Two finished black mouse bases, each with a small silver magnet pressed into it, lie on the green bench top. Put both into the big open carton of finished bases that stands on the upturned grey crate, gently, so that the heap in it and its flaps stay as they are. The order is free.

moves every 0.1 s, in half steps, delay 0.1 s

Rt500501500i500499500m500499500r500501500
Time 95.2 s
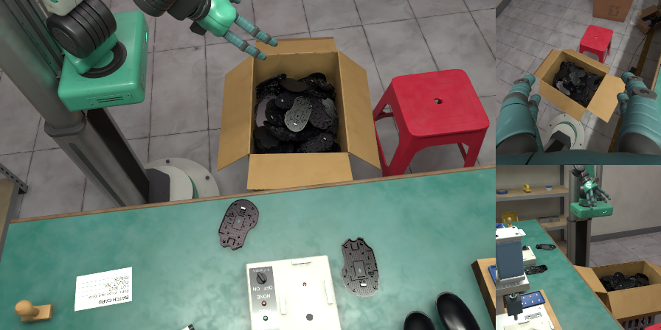C559 R485653426554574541551510415126t518426647i518574647m482574647r482426647e401560433

R500508489499510504500t500512500i500488500m500488500r500512500
R500522470499524509500
R497534450498542513500t500511499i500489499m500489499r500511499
R497542433499558515500t500507499i500490499m500490499r500510499
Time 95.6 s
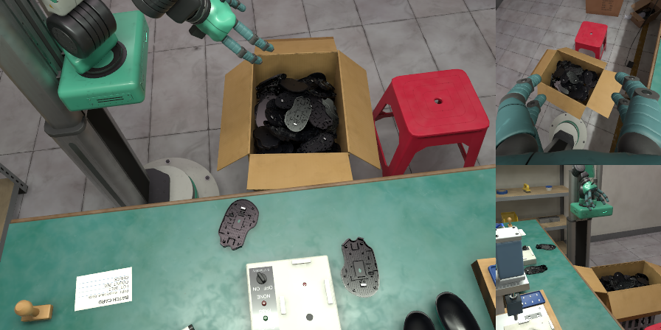C559 R485657421556577532536512408107t518438647i518561647m482561647r482439647e401561433

R495544421499566515500t500506500i500496500m500496500r500504500
R495544415499570515500t500505500i500495500m500495500r500505500
R493542411498572511500t500502500i500498500m500498500r500502500
R495538408499574509500t500504501i500483500m500483500r500517500
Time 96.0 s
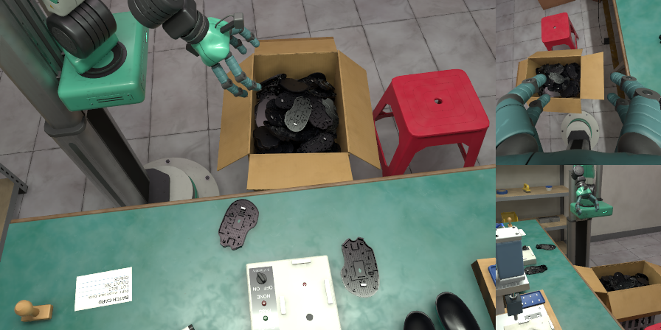C559 R484666403556583504487513402094t518445646i518555647m482555647r482445647e404561431

R494536407496572506500t500501500i500498500m500498500r500502500
R494534402495572504500t500507500i500489500m500489500r500511500
R495530410494566502500t500501500i500506500m500506500r500494500
R501522427494552500500
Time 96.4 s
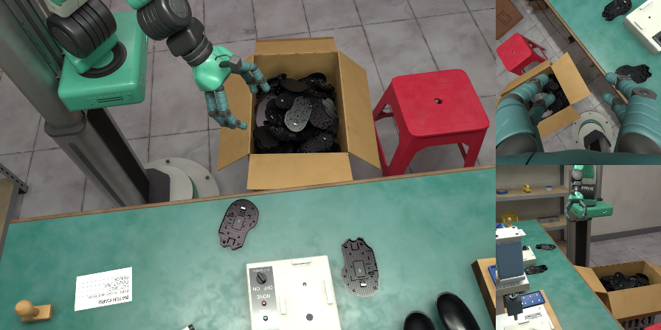C559 R483673385550584478446511417082t518449647i518547647m482547647r482453647e409563427

R503516437491542499500
R505516438490540497500
R507518421487550494500
R510524405485558493500
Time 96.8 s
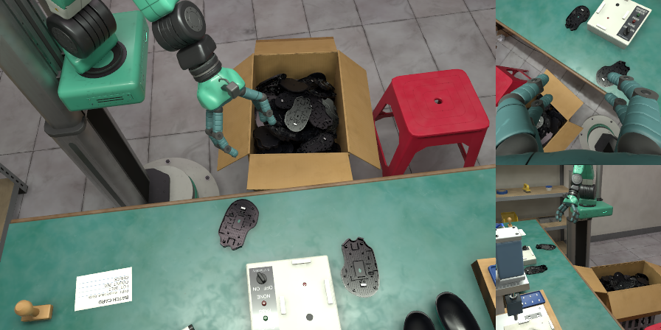C559 R483676370541582459422508438089t518448647i518552647m482552647r482448647e417566423

R506530398483562493500
R496536400482564496500
R485546405480566499500
R474556416482568502500
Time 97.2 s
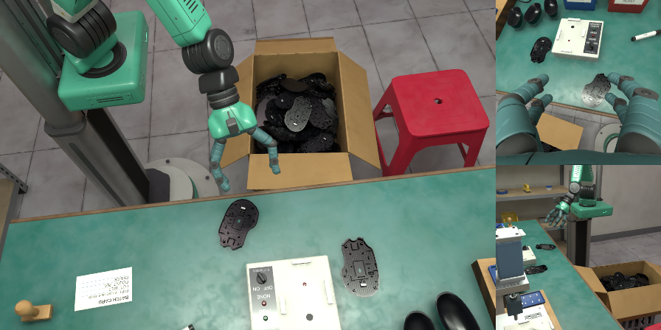C559 R482684346516573434402506483089t518448647i518553647m482553647r482447647e434577412

R466572429482566504500
R459582447485558505500
R462584467492546507500
R467576484498532505500
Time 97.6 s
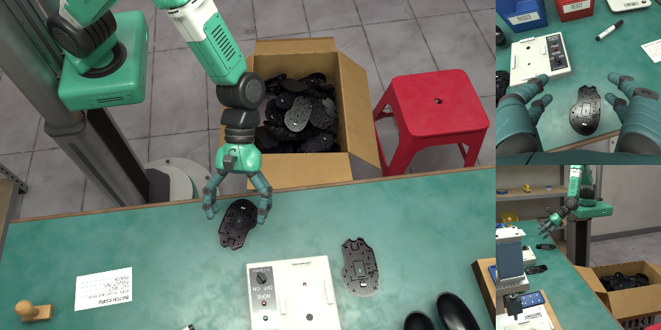C559 R473700335484567427403503523089t518448647i518553647m482553647r482447647e449594402

R475562494501518504500
R483548500503510503500
R492530501
R496516501
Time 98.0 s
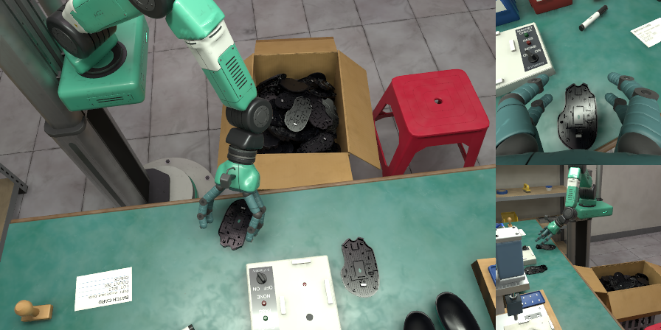C559 R469709334476567430405500532089t518448647i518553647m482553647r482447647e454600399

R500506500
hold
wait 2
R501502502
R499510503
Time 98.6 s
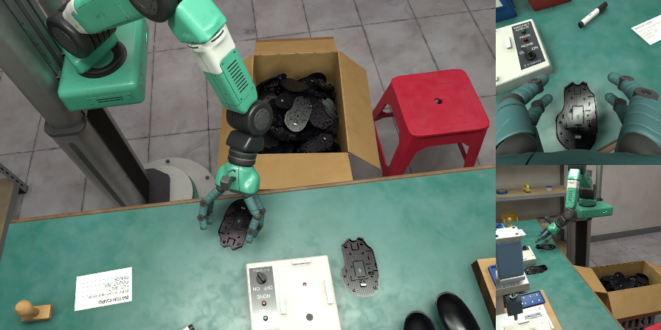C559 R469711334476567430405500532089t518448647i518553647m482553647r482447647e454602398

R499520503500498500500t500503500i500499500m500499500r500501500
R498524501t500508499i500492500m500492500r500508500
R500524500t500502500i500499500m500499500r500501500
R500518500t500507500i500490500m500490500r500510500
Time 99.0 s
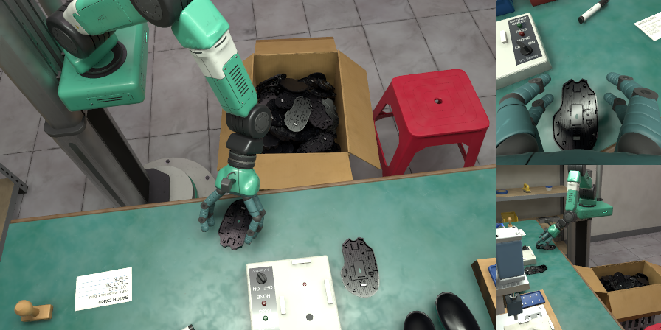C559 R469715334477567430405500532080t518453647i518548647m482548647r482452647e456605397

R500514500t500497500i500502500m500502500r500498500
R500508500
R500506500
hold
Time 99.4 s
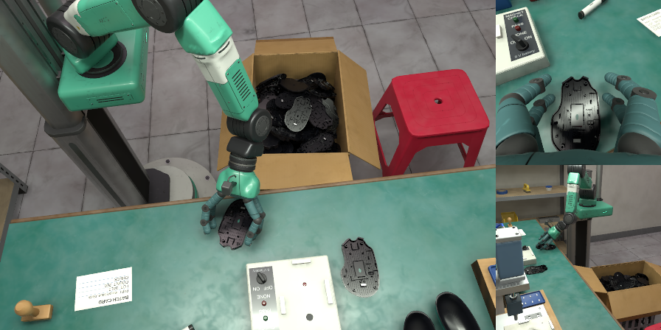C559 R469717334477567430405500531084t518450647i518550647m482549647r482450647e457607396

hold
Rt500508500i500493500m500494500r500507500
Rt500513500i500489500m500489500r500511500
R500504500500500500500i500489500r500511500
R500504500t500499500i500498500m500497500r500503500
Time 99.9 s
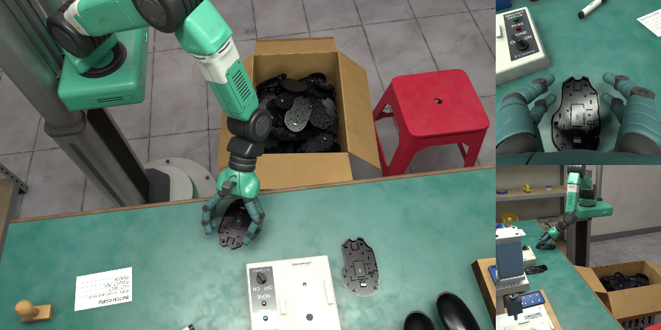C559 R469717334477567430405500532064t518461647i518541647m482544647r482457647e457607396

Rt500503500i500490499m500488499r500512499
Rt500510498i500482497m500479497r500521497
Rt500516497i500477495m500473495r500526495
Rt500511498
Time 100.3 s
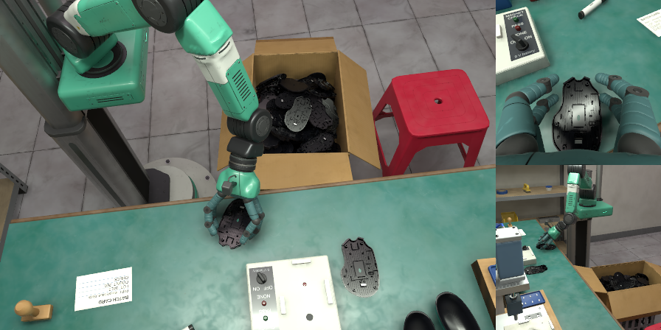C559 R469717334477567429405500531040t518470645i518526644m482543646r482459646e457607396

Rt500493501i500511502m500493500r500505500
Rm500492500r500506500
Rt500491502m500491500
Ri500507501m500490500r500508500
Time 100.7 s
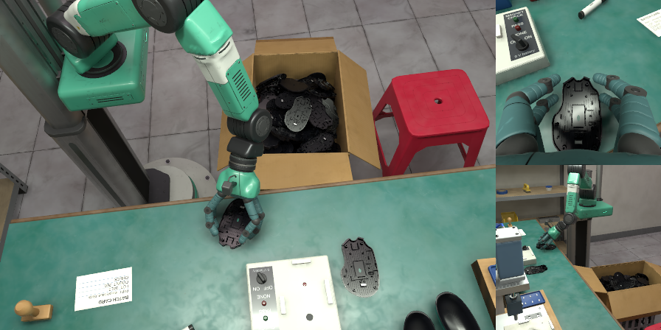C559 R469717334477567429405500531055t518464646i518534646m482543646r482458646e457607396

Rm500489500r500509500
Rm500488500r500510500
R500502500m500487500r500511500
R500492500m500486500r500513500
R500478500m500485499
R500458500m500485498r500515499
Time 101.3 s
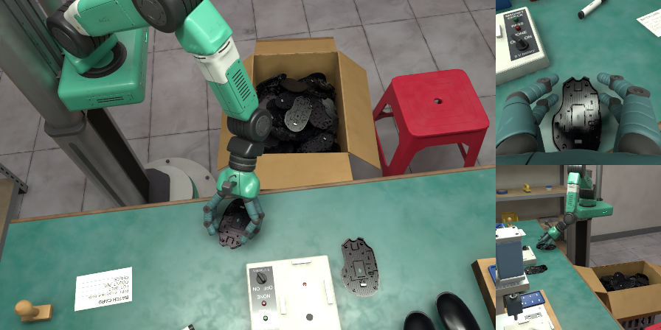C559 R469716334477567430405500531057t518463647i518537647m482542647r482457647e456605397

R500450500m500484498r500516499
R500464500m500483498r500517498
Rm500483497r500518498
Rm500482497r500519497
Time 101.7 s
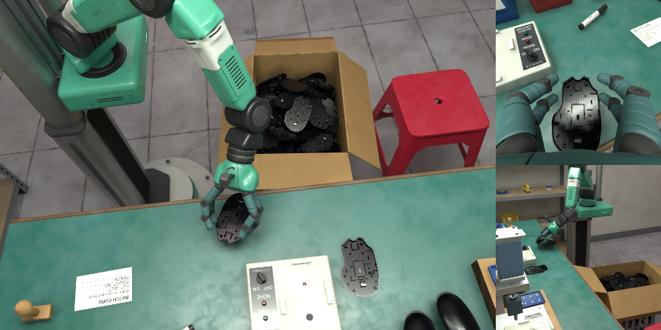C559 R469708335477567430405500531057t518463647i518537647m482541647r482457647e453600399

Rm500481497r500520497
Rm500481497r500521497
R510494511498492501500m500480496r500522496
R524484532498478501500m500479496
R540476558497462503500m500478496r500523496
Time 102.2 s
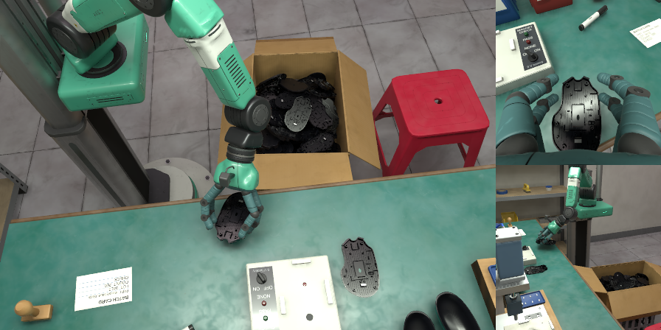C559 R471708336479567428404500528057t518463647i518537647m482542647r482458647e453598401

R551474577495450504500m500477496r500524496
R558480590495442504500m500476495r500524495
R560488595496438506500m500475495r500525495
R560498595496438506500m500474495r500526495
